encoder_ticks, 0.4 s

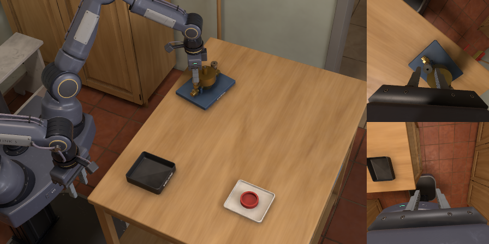R joints -22 10 4 108 -20 71 34, 364 -128 238, 0 0 -100, 0 -100 0, 40. L joints 59 26 28 86 -32 62 -172, 394 527 116, 0 0 -100, -49 87 0, 35. Torso joints 509. Base. Camera 1070 -698 1408, -35 57 -74, 89 46 -6
1799,2164,2093,3280,1823,2861,2432,40,2717,2338,2364,3028,1684,2759,91,35,509,0,0,2048

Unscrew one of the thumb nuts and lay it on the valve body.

1799,2164,2093,3280,1823,2861,2432,40,2716,2354,2356,3035,1675,2738,96,0,509,0,0,2048
